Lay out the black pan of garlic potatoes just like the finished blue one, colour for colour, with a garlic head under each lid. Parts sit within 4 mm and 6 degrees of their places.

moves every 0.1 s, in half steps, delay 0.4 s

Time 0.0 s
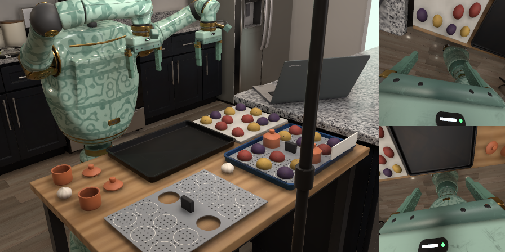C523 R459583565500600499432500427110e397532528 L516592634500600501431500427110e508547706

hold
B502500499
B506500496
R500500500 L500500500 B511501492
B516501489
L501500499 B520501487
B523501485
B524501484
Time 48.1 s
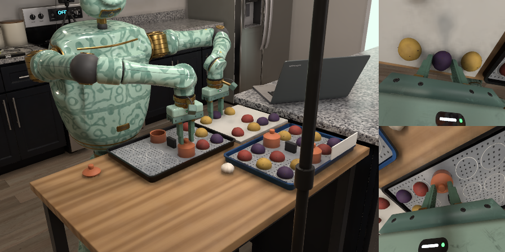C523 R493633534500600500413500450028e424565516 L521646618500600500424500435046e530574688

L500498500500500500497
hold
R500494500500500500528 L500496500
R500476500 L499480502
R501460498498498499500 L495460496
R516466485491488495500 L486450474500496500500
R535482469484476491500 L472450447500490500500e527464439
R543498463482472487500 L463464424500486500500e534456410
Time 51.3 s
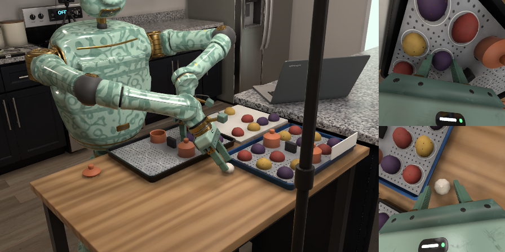C523 R525643509555583488479500402056e424582516 L493645561501600501452501412046e530565617

hold
R499500502500500500481 L499500502500500500507
hold
hold
hold
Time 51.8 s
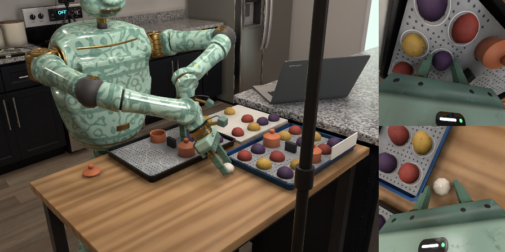C523 R525645509555583488479500402056e425583516 L493645561501600501452501412046e530565617

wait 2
R495476503 L500478503
R489452509500502500500e488474484 L505456510
R475432523500506500500 L519442530500504500500
R459428541500510500500 L535442554500506500500
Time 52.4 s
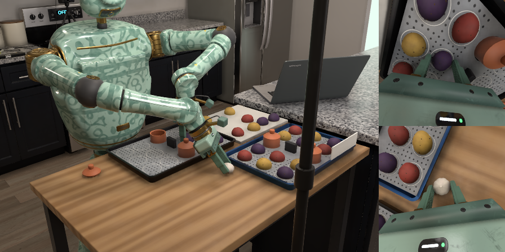C523 R525645509555583488479500402040e424583516 L493645561501600501452501412053e530565617

R444434555500514500500 L547454573500506500500
R432448565500518500500 L554470584500508500500
R424464569500520500500 L557484590500508500500
R422472570500520503500 L558492591502508501500
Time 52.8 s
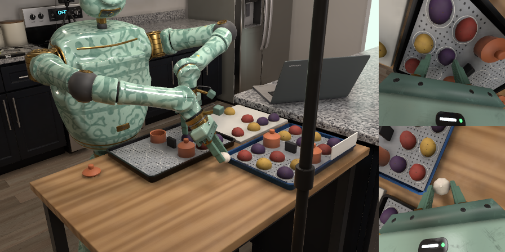C523 R520632514554583485475500403040e420573511 L497635567501600500450501413053e533558626

R420482573500520503500 L558498591503508500500
R420488576502522501500 L558502591501508498500
R420494576502522501500e503476508 L558504591501508498500
R420498576499520502500 L558508591501508498500
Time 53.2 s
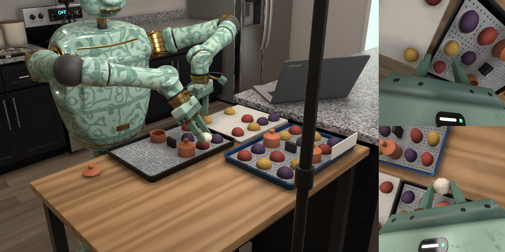C523 R504624528552582478461499408040e413562508 L509630585500600499445499416053e537559650

R420504573499520502500 L558512591503508500500
R420510573502520501500 L558514591503508500500
R423518573502520501500 L557518587501506498500
R429524566500518500500 L552522580501506498500
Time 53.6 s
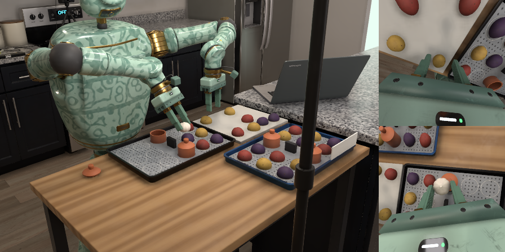C523 R489622542549582471449500414040e413556509 L519630601500600499441499419053e536563669

R449524546499514502500 L541522565501506498500
R476516521 L529522546
L514514523
L505504507503500500500
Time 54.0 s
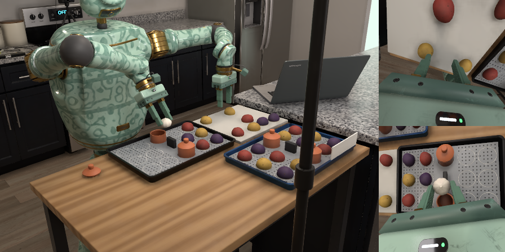C523 R471626558544582463436500423040e421552517 L533634621499600499436499423053e527574694

hold
hold
R500498503500486500500 L499518502
R499496504500470500500 L499536502
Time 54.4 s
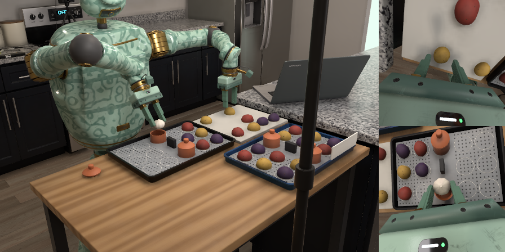C523 R468628561542582462434499425040e424553519 L537637627499600499435499424053e523576699

R497496503501464498500e468506469 L499540502
R497496503501464498500 L500532500
R496498505500466500500 L500518500
R497498503500466500500 L500506500
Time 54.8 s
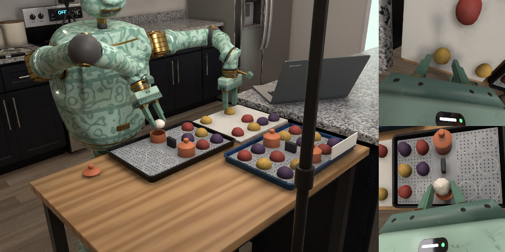C523 R468628561546582466442499418040e422552518 L537641627499600500435499424053e524576699

R497498503500464500500
R495500503500464500500
R495502503500466500500
R496504505500466500500
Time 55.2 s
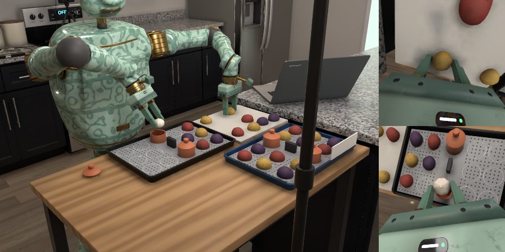C523 R468627562553582480465499406040e415553511 L537646627499600500435499424053e524576698

R496512505500468500500
R495518503502472501500
R496512502502484501500
hold
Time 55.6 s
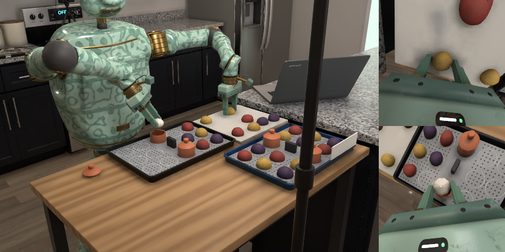C523 R467628563556582494491499400040e407554506 L537646627500600500435499424053e524576698

hold
R501510498498500499500
R501520498
R501522498
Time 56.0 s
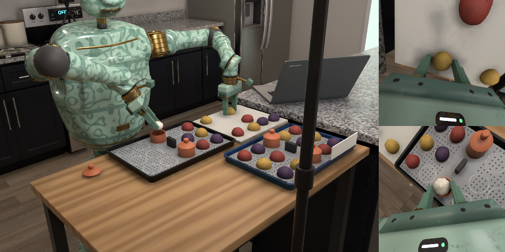C523 R467630563556583502504499400040e404557504 L537646627500600500435499424053e524576698

R500518500
R499512502
hold
hold
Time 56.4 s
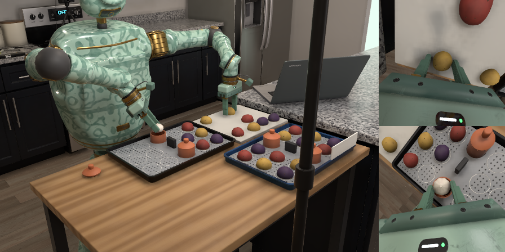C523 R467634563556583501504499400040e405559504 L537646627500600500435499424053e524576698

hold
R500498500500500500510 L499498502500500500490
R498498499500500500508
hold
hold
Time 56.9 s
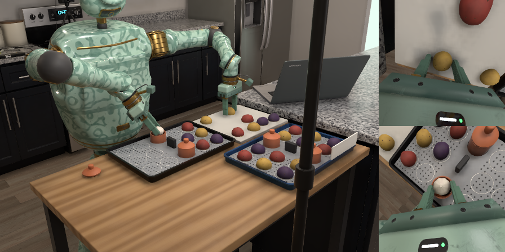C523 R467635563556582501504499400040e406560504 L537646627500600500435499424053e524576698

hold
hold
R488492487500506506488 L492486493
R473484471499512513500 L482474484
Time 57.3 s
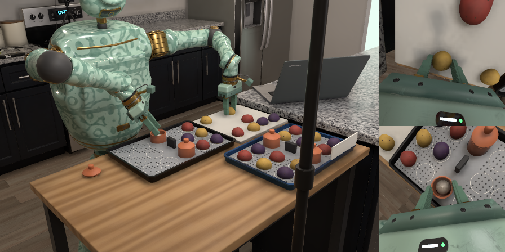C523 R467635563556583501504499400048e405560503 L537646627500600500435499424045e524576698

R460482457501518520500 L465468470500498500500
R451488449503524524500 L450468456500496500500
R448492444502526525500 L441470446500494500500
R448494444503524527500 L437474442500494500500e536470438
R448496447504524525500 L435478440500494500500e534466428
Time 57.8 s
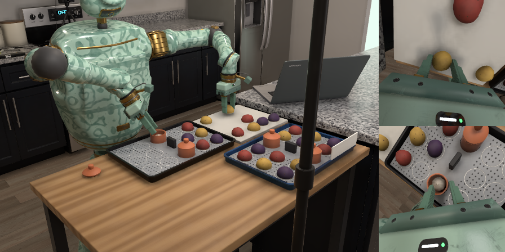C523 R462633557549587497496499400036e400556502 L533642624500600500435500424045e525575696

R447496445506524527500e448490489 L435480440500494500500e533464423
R447496445506526527500e448496489 L432484441499494502500e526466416
R448498447507526525500 L432488441499494502500
R450498448509524524500 L434490439499494502500
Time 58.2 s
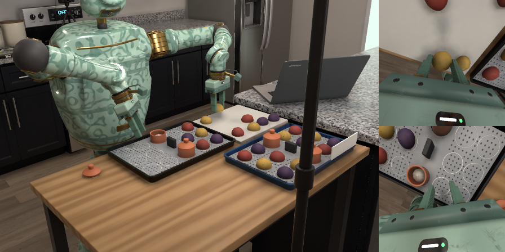C523 R451632545532595493478500402036e389551500 L520636612501600501439501421045e532569683

R449500449510524525500 L434492439499494502500
R449500449511524523500 L434494439499494502500
R449502449511524523500 L434496439499494502500
R449504452513524522500 L432502438499494502500
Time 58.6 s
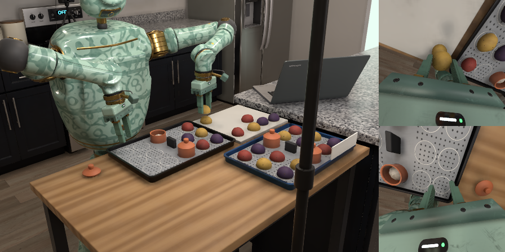C523 R440631534512599495461500408036e378551498 L506633600501600501443501418045e537562663

R449504452513526522500 L434506439499494502500
R450508451516526522500 L438514443499494502500
R453512453514524520500 L447522451
R461520463512518516500 L464530465499498502500
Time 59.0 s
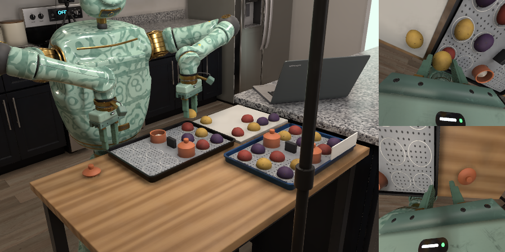C523 R429631523496600504445501417036e368552497 L492633587501600501446501416045e536557640

R473524473509514511500 L480530480
R486518488 L492518491498498499500
R494506498500502503500
L500500500
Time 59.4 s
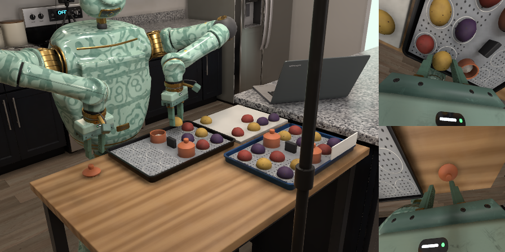C523 R419634514483597517431501427036e361555497 L481638577501600502449502414045e531558622

hold
hold
hold
R502512501 L499510502499500502500
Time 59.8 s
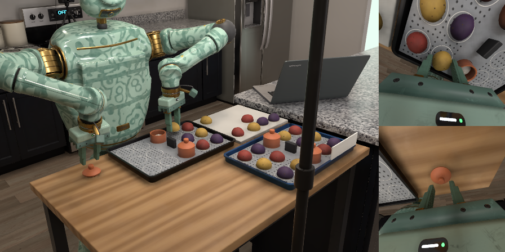C523 R417637512481596519429500430036e361556496 L480640576502600501450502413045e530559620

R502524501 L502520501
R500528500 L502522501
R500524500 L500518500
hold
R499504502 L500502500
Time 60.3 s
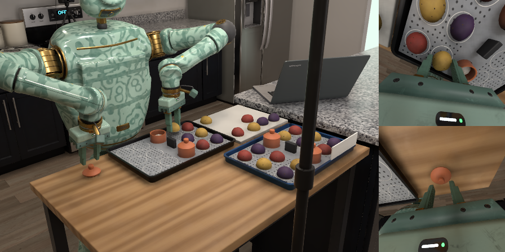C523 R418638512481596519429500430036e362558496 L480642576501600501450501413045e531561620

hold
hold
R500498500500500500476 L499500502502500501507
hold
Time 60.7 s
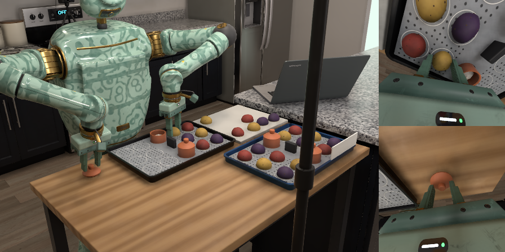C523 R418642512481596519429500430036e363559495 L480645576501600500450501413045e531563620

L499498502500500500500
hold
hold
R499498502500500500495
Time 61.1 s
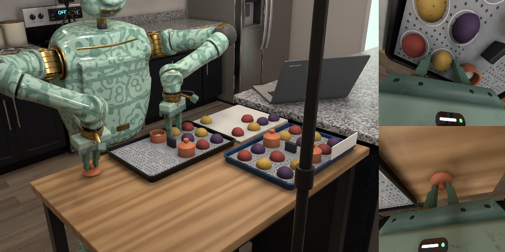C523 R418642512481596519429500430017e363559495 L480645576500600501450501413052e531563620

L500500500
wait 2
R503488503 L502478501500500500507
R509476508 L509458502498498499500
R517466520 L535448512497492495500
R528462532 L562448520497486492500
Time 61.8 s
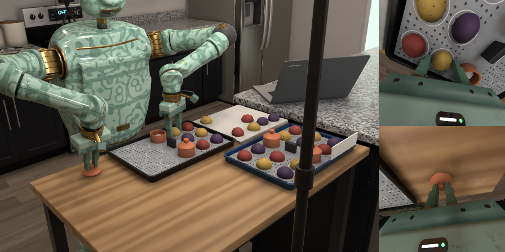C523 R418642512481596519429500430017e363559495 L480645576500600501450501413052e531563620

R540464543 L584458526497482492500
R546470548 L596470531496480489500
R547476552 L600480532495480488500
R549478554 L600486532496480486500
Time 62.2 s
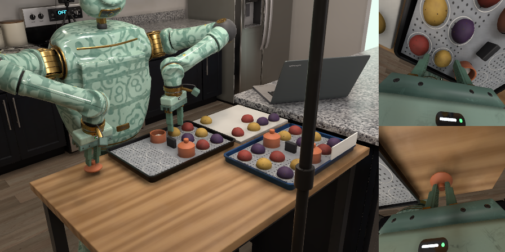C523 R419638514481596519429500430017e364557496 L483638577502600500452501412059e532558624

R550480555 L603492532496478486500
R550484555 L604496533496478486500
R550488555 L604498533498478485500
R550488555 L601500533499478486500
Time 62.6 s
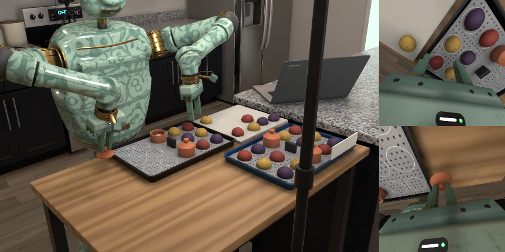C523 R430631525481596519429500430017e376554497 L505630583510599496467500406059e536554646

R550490555 L603502534499478486500
R552492553 L604504533500478484500
R553492555 L603506534500478484500
R550494555 L601506533500478484500
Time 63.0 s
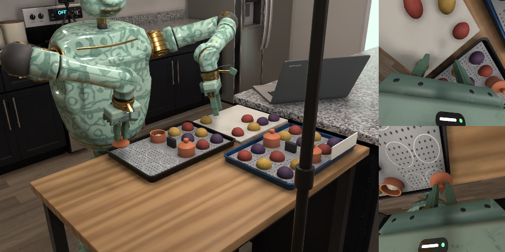C523 R440628535481596519429499430017e387553498 L524630589519598496480500402059e537556657

R550496555 L603508534500478484500
R549498554 L601510533500478484500
R546500548 L597514532502480486500
R540504543 L588516530502482486500
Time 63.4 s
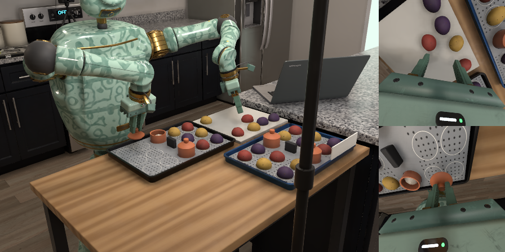C523 R452626548481596519429499430017e404554505 L549631596530595500498500400059e536561668

R529508534 L570516524502486489500
R520510523 L549516517501490493500
R509506511 L526510507501494496500
hold
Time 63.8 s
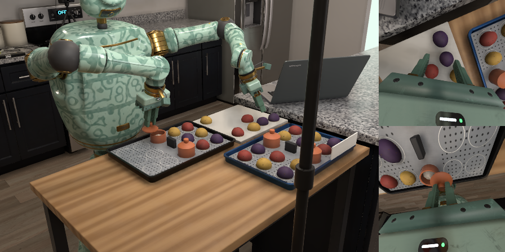C523 R463627559481596519429499430017e416555511 L570633603539592506514501401059e536565669

hold
hold
R498508499 L499518502498500499500
R498518499 L499536502e502520501
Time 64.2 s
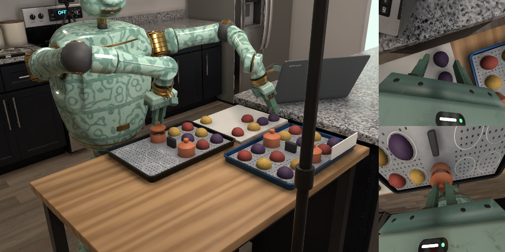C523 R466628563481596519429500430017e419557513 L579636606542590510520501402059e537566668

R500520500 L502540501e503524497
R499516502 L500534500
L497518500
R497502500
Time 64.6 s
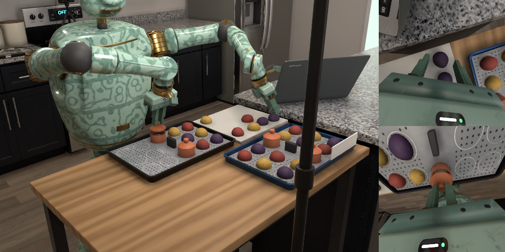C523 R466630563481596519429500430017e419558513 L579639606543590509520500402059e537568668

hold
L500500500
L500500500
R500500500500500500511 L499498502500500500483
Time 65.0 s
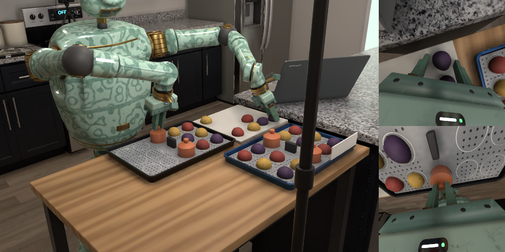C523 R466632563481596519429500430017e419559513 L579645606543590509520500402059e537570667

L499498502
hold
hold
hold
